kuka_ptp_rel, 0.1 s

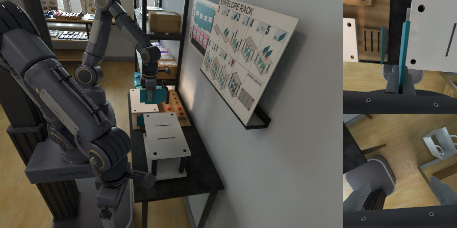R joints 39 -10 -11 121 -18 54 -22, 207 -450 241, 0 0 -100, -33 -94 0, 110. L joints -11 20 22 116 -28 60 51, 348 80 249, 0 0 -100, 2 -100 0, 3. Torso joints 517. Base. Camera 250 -751 772, 21 78 -59, 98 -19 9

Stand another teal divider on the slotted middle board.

R: PTP_REL {A1 -0.02, A2 -0.16, A3 0.05, A4 -0.08, A5 0.01, A6 0.24, A7 0.01}
L: PTP_REL {A1 -2.97, A2 2.91, A3 0.34, A4 -3.14, A5 -0.24, A6 1.33, A7 2.81}
L: GRIP(0.0)
SET_torso({t1 -1.1})
